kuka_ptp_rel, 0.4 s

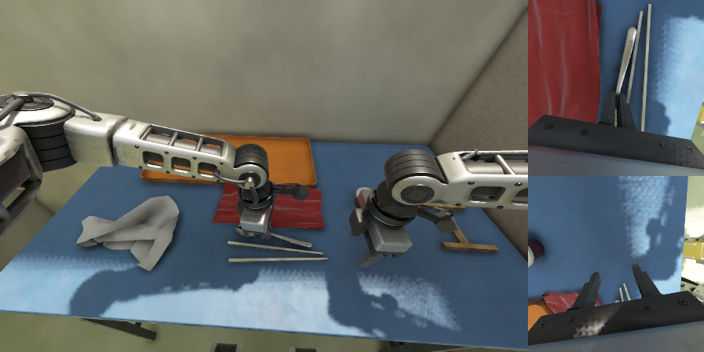R joints 92 56 -110 130 79 -76 -14, 323 -193 61, 0 0 -100, -100 1 0, 57. L joints 86 21 -106 106 -96 66 -15, 363 9 32, -3 -14 -99, -98 19 0, 5. Torso joints 392. Base. Camera 121 3 467, 70 3 -71, 4 -100 0

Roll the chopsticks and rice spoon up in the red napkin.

R: GRIP(56.2)
L: PTP_REL {A1 3.98, A2 10.16, A3 2.97, A4 -0.55, A5 6.33, A6 3.46, A7 -10.37}
L: GRIP(0.0)
